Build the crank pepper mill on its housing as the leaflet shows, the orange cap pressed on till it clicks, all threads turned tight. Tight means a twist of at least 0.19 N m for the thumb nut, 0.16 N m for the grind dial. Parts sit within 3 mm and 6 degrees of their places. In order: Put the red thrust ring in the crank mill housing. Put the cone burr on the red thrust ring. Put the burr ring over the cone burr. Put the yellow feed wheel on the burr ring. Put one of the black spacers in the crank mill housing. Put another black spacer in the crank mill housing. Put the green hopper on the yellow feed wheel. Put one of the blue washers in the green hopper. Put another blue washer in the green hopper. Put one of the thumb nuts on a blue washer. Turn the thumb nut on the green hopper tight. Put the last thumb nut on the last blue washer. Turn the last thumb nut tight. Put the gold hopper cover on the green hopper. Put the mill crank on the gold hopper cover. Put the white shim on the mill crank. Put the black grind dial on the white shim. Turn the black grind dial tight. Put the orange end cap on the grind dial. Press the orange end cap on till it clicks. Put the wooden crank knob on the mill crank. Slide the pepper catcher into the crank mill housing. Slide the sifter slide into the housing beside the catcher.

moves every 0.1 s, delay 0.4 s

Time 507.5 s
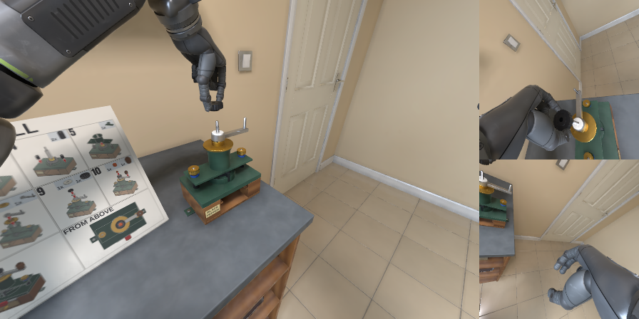C532 R581519295500600500500500600035t515521624i523572625m506572626r490540566l479539560e626526238 L487527348498600497465497406021t516479624i515430625m506455563r490458556l478458551e428519282 E500517

hold
hold
L498500499502500499500
L499503499505500499500
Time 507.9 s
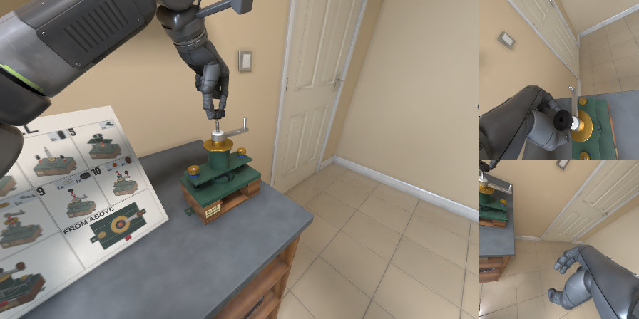C532 R581519295500600500500500600035t515521624i523572625m506572626r490540566l479539560e626526238 L488531348496600496465495407021t516478624i515430626m506455563r490458556l478458551e428520283 E500517

L499504498505500499500
L499504498503500499500
L499503499
L499503499
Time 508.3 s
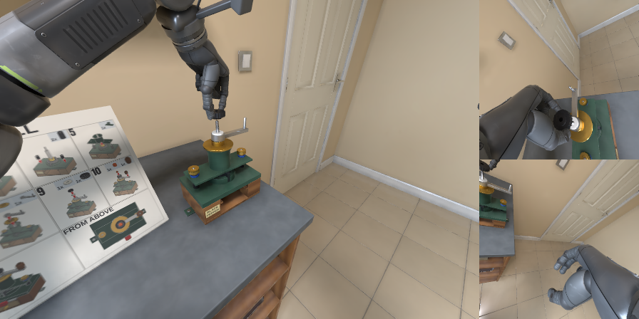C532 R581519295500600500500500600035t515521624i523572625m506572626r490540566l479539560e626526238 L487531348497600497465496406021t516478624i515429626m506455563r490458556l478458551e427520283 E500517

L499503499
L499504499
L499505498
L499505498
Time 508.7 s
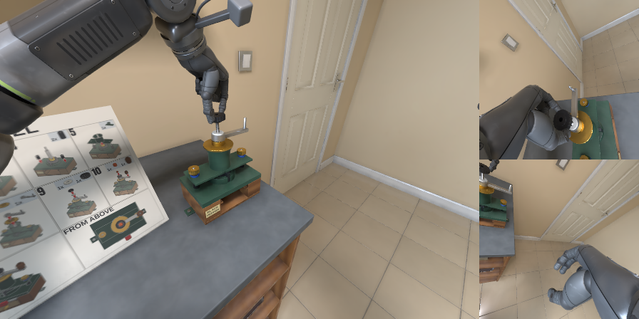C532 R581519295500600500500500600035t515521624i523572625m506572626r490540566l479539560e626526238 L488533348498600501465500406021t516478624i515429626m506455563r490458556l478458551e424522283 E500517

L498505499
L499505499
L499505499
L499504499
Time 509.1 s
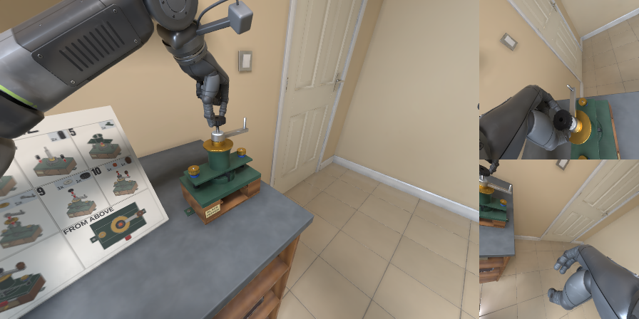C532 R581519295500600500500500600035t515521624i523572625m506572626r490540566l479539560e626526238 L488536347498600501465500406021t516478624i515429626m506455563r490458556l478458551e423524284 E500517

L498503499
hold
hold
L499499499
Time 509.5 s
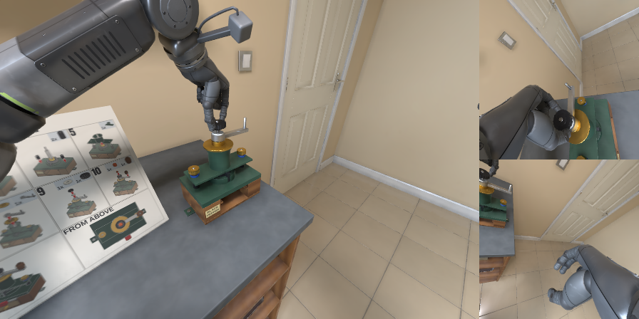C532 R581519295500600500500500600035t515521624i523572625m506572626r490540566l479539560e626526238 L488538348498600501465500406021t516478624i515429626m506455563r490458556l478458551e422525284 E500517

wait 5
Lt499491498i501509498
Lt500497500i501503500
Lt500501500i500499500
Lt500501500i500499500
Lt500502500i500498500
Lt500502500i500498500
Lt500506500i500494500m500500502r500501501l500501501
Lt500507500i500492500m500501506r500503503l500502504
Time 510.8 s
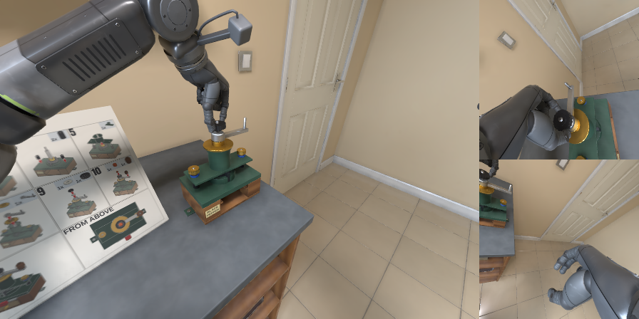C532 R581519295500600500500500600035t515521624i523572625m506572626r490540566l479539560e626526238 L488538348498600501465500406023t515480624i515428626m506455563r490458556l478458551e422525284 E500517

Lt500505500r500502506l500501503
Li500497500m500500506l501502503
Lm500500506r500500503l501501504
Lr500500502l501501504
L499499498r500500502l500499503
L496499492500500499500m500500501r500500502l500500502
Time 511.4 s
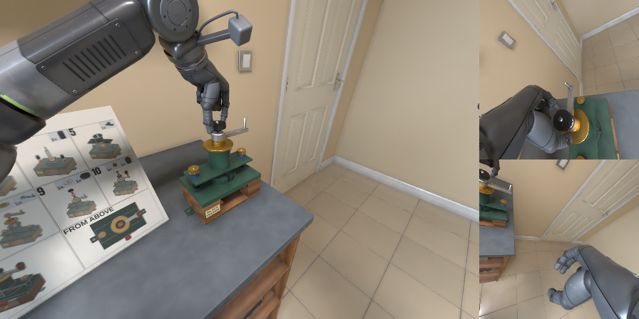C532 R581519295500600500500500600035t515521624i523572625m506572626r490540566l479539560e626526238 L488538348498600501465500406034t515487624i515420626m506456568r490460560l478460554e422525284 E500517

L496499484499500498500r500500502
L507498474r500500502
L517499468
L510499467i501508500
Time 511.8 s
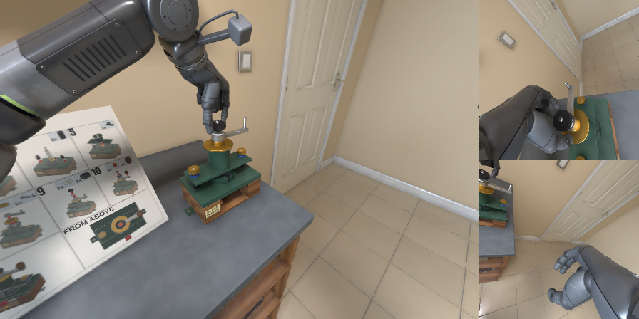C532 R581519295500600500500500600035t515521624i523572625m506572626r490540566l479539560e626526238 L488538347498600501465500406034t515487624i515419626m506456573r490460563l479461558e422525284 E500517

L489498475i501510499
L467498496500500499500i500503499
L458500515e478508494
L467501529i499496501e490506498
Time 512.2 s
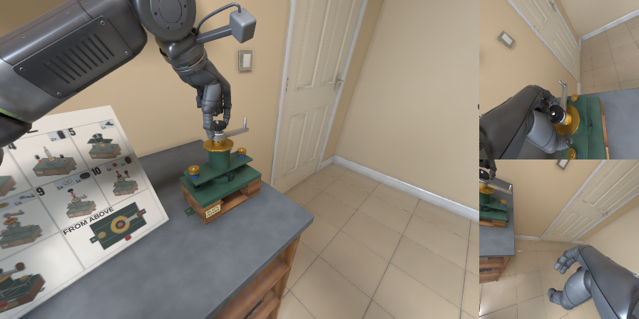C532 R581519295500600500500500600035t515521624i523572625m506572626r490540566l479539560e627526238 L490538339500600500465500406038t515487624i515412626m506456574r490460566l478461559e419525283 E500517

L485501533i498490501
L514500521
L532499502i500499500
L539498481
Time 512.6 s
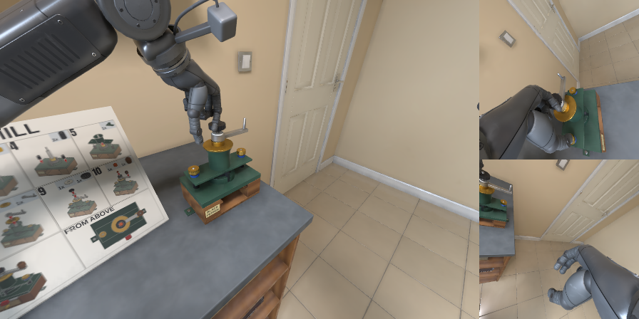C531 R581519295500600500500500600035t515521624i523572625m506572626r490540566l479539560e626526239 L480538338500600501465501406030t515487624i516427624m506456574r490460566l478461559e410527281 E500517

L532498469i501503500
L512498467i502509500
L487498476i501509500
L466499496i500502500e476504492
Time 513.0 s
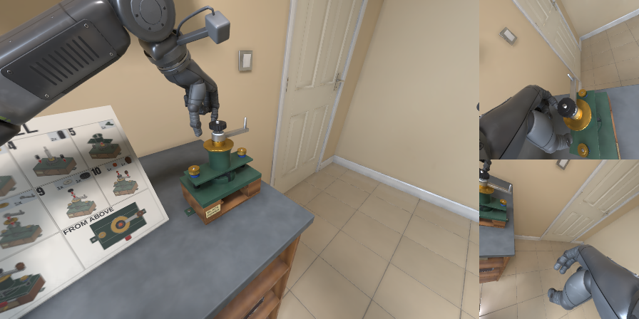C532 R581519295500600499500501600035t515521624i523572625m506572626r490540566l479539560e626526238 L484539344500600500465500406035t515487624i514417625m506456574r490460566l478461559e417526282 E500517

L458500515e478506493
L467500529i499496500
L484502533i498489501
L513502521
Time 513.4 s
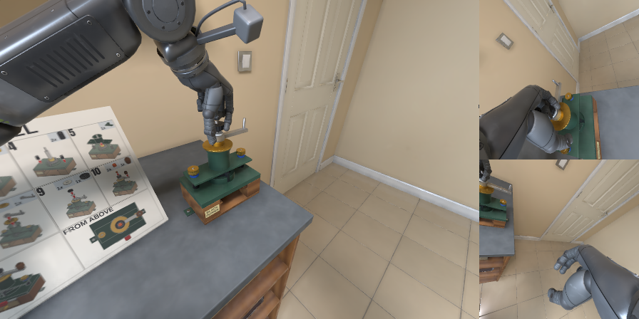C532 R581519295500600500500500600035t515521624i523572625m506572626r490540566l479539560e626526239 L488538334500600501465501406034t515487624i515421625m506456574r490460566l478461559e413526281 E500517

L532498503i500498500
L539497481i500501500
L532497468i501503500
L511498466i502509500e495494495
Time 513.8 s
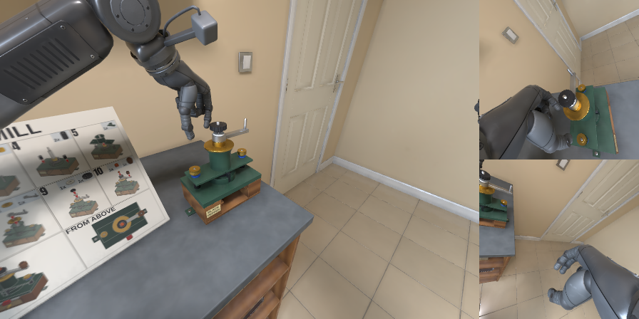C532 R581519295500600499500501600035t515521624i523572625m506572626r490540566l479539560e627526239 L479539344500600500465500406034t515487624i515419625m506456574r490460566l478461559e414528282 E500517

L487498476i501509500
L466499497i500502500
L459499516i500499500
L467500529i499496500
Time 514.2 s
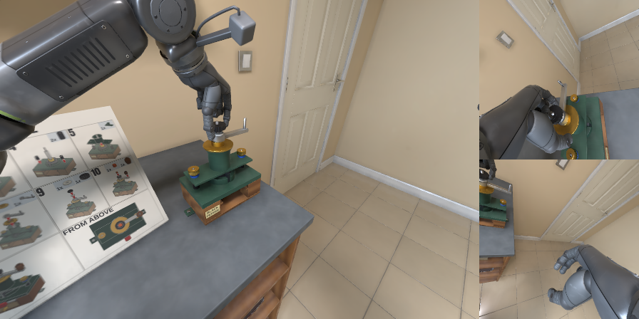C532 R581519295500600500500500600035t515521624i523572625m506572626r490540566l479539560e626526238 L491539337500600500465500406036t515487624i515417626m506456574r490460566l478461559e418525283 E500517

L484502533i498489501
L512502521i498490500
L532499503i500498500e524493507
L539497481i500501500e520489503
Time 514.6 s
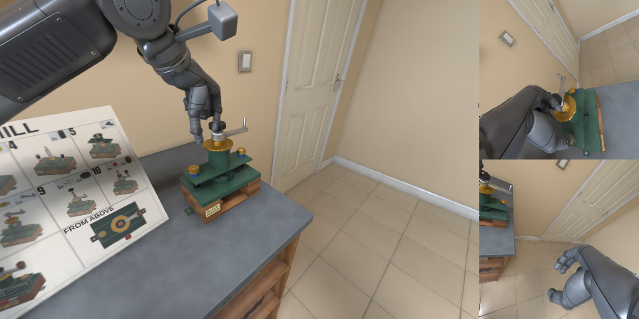C532 R581519295500600500500500600035t515521624i523572625m506572626r490540566l479539560e626525239 L482538336500600501464501407029t515487624i517429625m506456574r490460566l478461559e411526281 E500517

L533497468
L511499466i502509500
L487498476i501509500
L465499497i500502500
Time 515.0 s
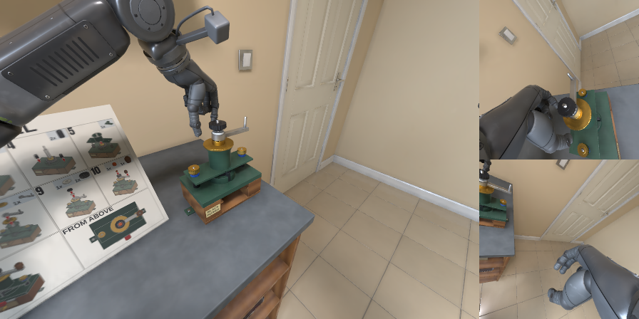C532 R581519295500600499500501600035t515521624i523572625m506572626r490540566l479539560e626525238 L483539344500600500465500406036t515487624i514416625m506456574r490460566l478461559e417527282 E500517

L459500515
L467500529i499496500
L485501533i498490501
L512501521i499492500e520496508
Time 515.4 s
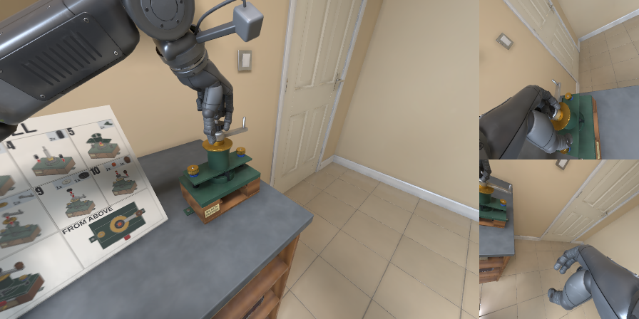C532 R581519295500600500500500600035t515521624i523572625m506572626r490540566l479539560e626525238 L489538334500600501465501406034t515487624i515421625m506456574r490460566l478461559e415525282 E500517

L532499502i500498500e524490506
L539497481i500501500
L533499469
L511498467i502510500
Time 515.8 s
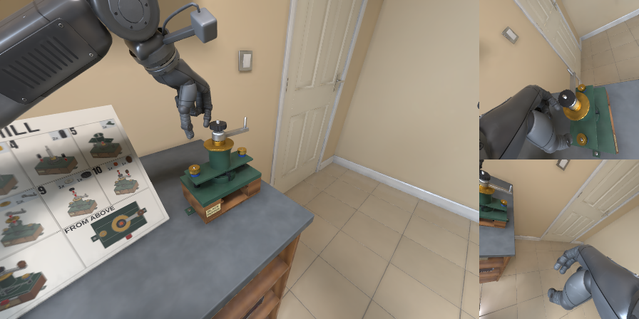C532 R581519295500600500500500600035t515521624i523572625m506572626r490540566l479539560e627525239 L478538343500600500465500406034t515487624i515421625m506456574r490460566l478461559e412528282 E500517

L490498474i501509500
L483499487i500502500
Li500499500
hold
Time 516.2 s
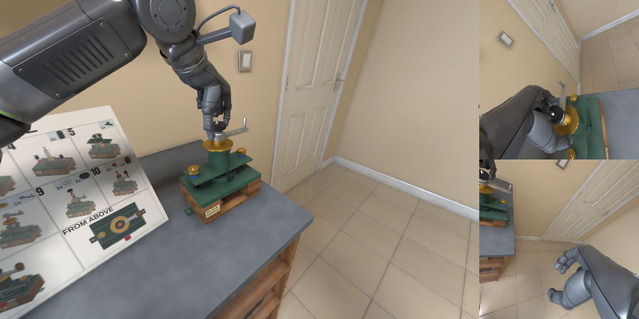C532 R581519295500600500500500600035t515521624i523572625m506572626r490540566l479539560e626526238 L491539339500600500465500406037t515487624i514414625m506456574r490460566l478461559e419525283 E500517

L501499499
hold
L489498503
L472499514
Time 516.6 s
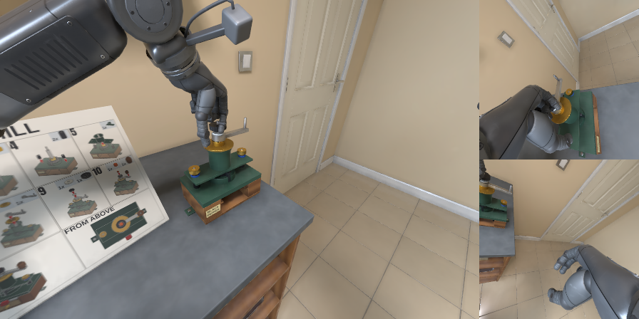C532 R581519295500600500500500600035t515521624i523572625m506572626r490540566l479539560e627526239 L488539333500600501465501406034t515487624i515421625m506456574r490460566l478461559e415525281 E500517

L466500524
L472501534i498493501
L497502529i498487501
L524501514e524494508
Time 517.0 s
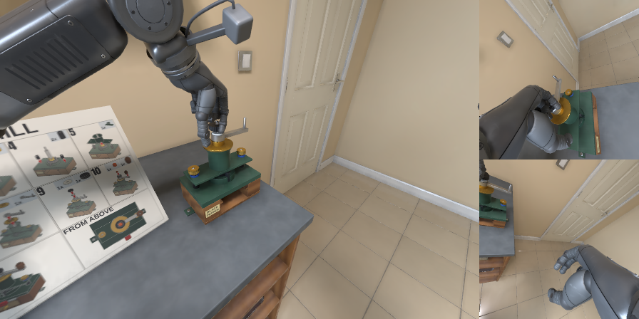C532 R581519295500600500500500600035t515521624i523572625m506572626r490540566l479539560e626526239 L486539334500600500464500407033t515487624i516423625m506456574r490460566l478461559e412526281 E500517

L538498491i500499500
L538497473
L523498466i502506500
L499498470i501509500
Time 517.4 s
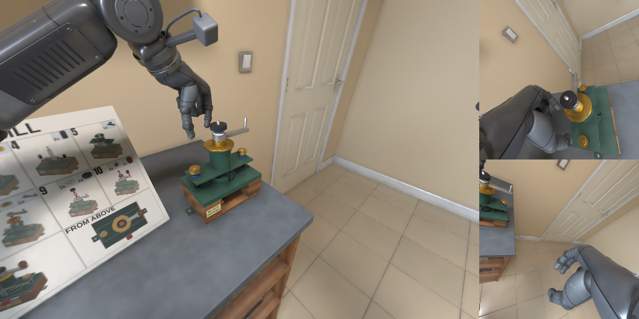C532 R581519295500600499500501600035t515521624i523572625m506572626r490540566l479539560e627526238 L480539344500600500465500406034t515487624i515419626m506456574r490460566l478461559e416527283 E500517

L474499487i500503500
L459500507
L462500522i500499500e485508497
L473501533i498492500e498504501
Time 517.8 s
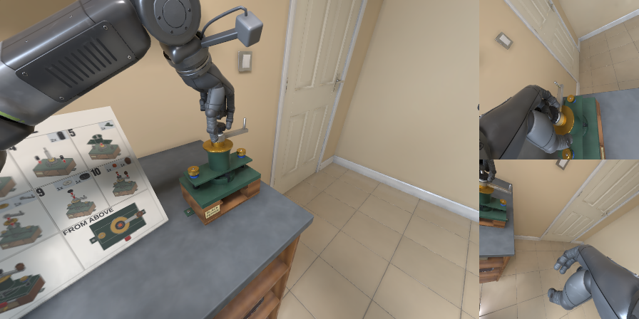C531 R581519295500600500500500600035t515521624i523572625m506572626r490540566l479539560e626526238 L492539336500600501465501406035t515487624i515419626m506456574r490460566l478461559e417525283 E500517

L498502529i498488500
L524500513i499494500
L538498491i500499500
L538497473i501502500
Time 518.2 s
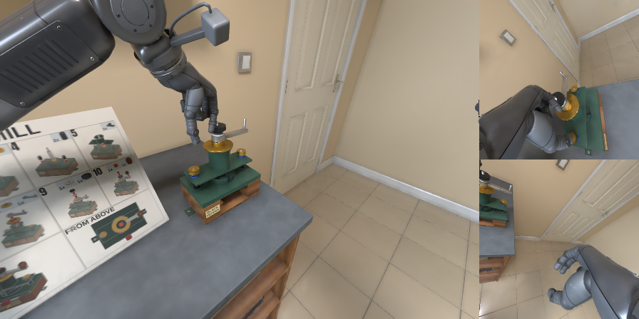C531 R581519295500600500500500600035t515521624i523572625m506572626r490540566l479539560e626526239 L480539338500600501464501407030t515487624i516429625m506456574r490460566l478461559e411528282 E500517

L523498466
L499498470i502510500
L475499487i500503500e478502492
L460500507e474506491
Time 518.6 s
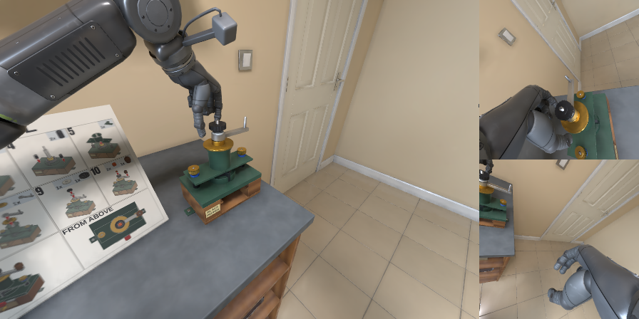C532 R581519295500600499500501600035t515521624i523572625m506572626r490540566l479539560e626525238 L486539343500600500465500406037t515487624i513414625m506456574r490460566l478461559e417526283 E500517

L462500523i499499500
L473501533i498493501
L498502529i498489501
L524501514i499495500
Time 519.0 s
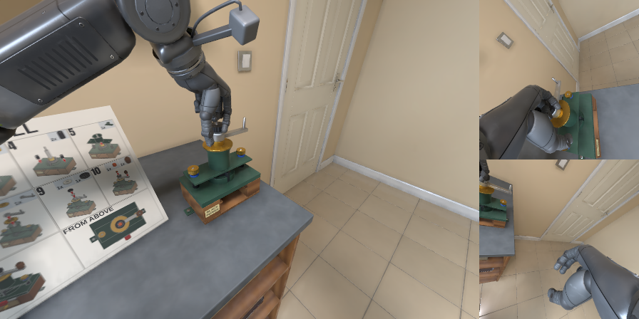C532 R581519295500600500500500600035t515521624i523572625m506572626r490540566l479539560e626526239 L488539334500600501465501406034t515487624i516421625m506456574r490460566l478461559e414526282 E500517

L538498492i500499500
L538497473
L523497466i502506500e502493497
L499498469i502509500e488495493
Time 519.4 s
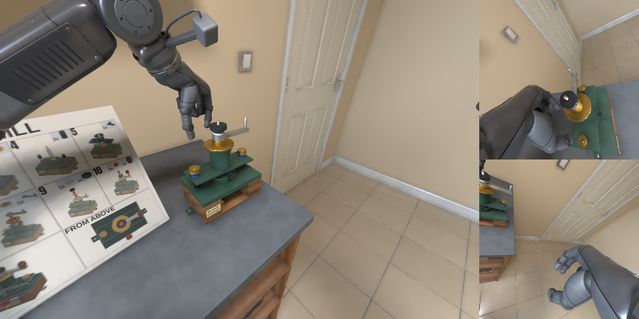C532 R581519295500600500500500600035t515521624i523572625m506572626r490540566l479539560e627526239 L479539344500600500465500406034t515487624i515420626m506456574r490460566l478461559e413528282 E500517

L475499487
L460500507i499500500
L462500523i499499500
L473501533i498492500
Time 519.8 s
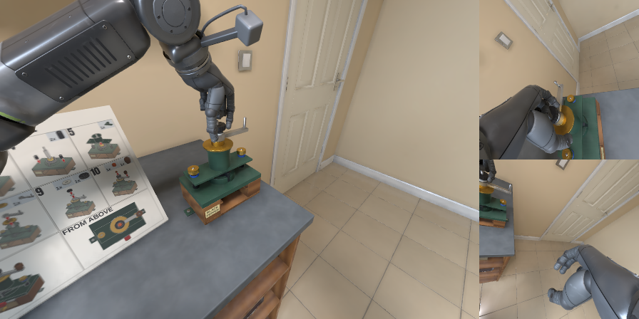C532 R581519295500600500500500600035t515521624i523572625m506572626r490540566l479539560e626526238 L492539336500600501465501406035t515487624i515419625m506456574r490460566l478461559e417525282 E500517

L498502529i498488501
L524500513
L537498492i500499500
L538497474i501502500e517490502
